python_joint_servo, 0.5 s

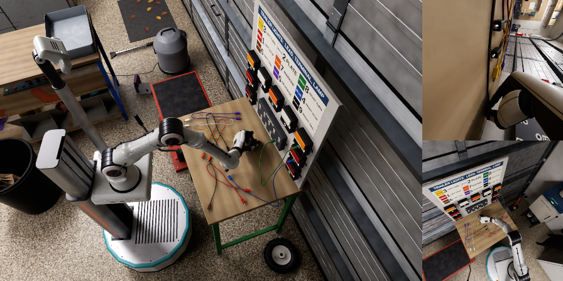R joints -4 52 97 -54 -60 -23, 775 233 15, 83 25 -49, -29 96 0, 0, tips 21 53 176, 23 81 178, 9 62 100, -14 57 89, -30 56 80. Torso joints 578. Base. Camera 557 -707 1564, -2 53 -85, 100 -5 -5
arm.servo_j([-0.078, 0.908, 1.686, -0.940, -1.051, -0.400])
arm.gripper.move(0.000)
arm.move_thumb(0.021, 0.053, 0.176)
arm.move_index(0.023, 0.081, 0.178)
arm.move_middle(0.009, 0.062, 0.100)
arm.move_ring(-0.014, 0.057, 0.089)
arm.move_little(-0.030, 0.056, 0.080)
torso.move(0.578)
base.move(0.000, 0.000, 0.000)

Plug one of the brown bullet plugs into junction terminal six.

arm.servo_j([-0.062, 0.806, 1.737, -1.004, -1.045, -0.336])
arm.move_thumb(0.022, 0.061, 0.174)
arm.move_index(0.024, 0.071, 0.175)
arm.move_middle(0.009, 0.062, 0.093)
arm.move_ring(-0.015, 0.058, 0.082)
arm.move_little(-0.029, 0.058, 0.075)
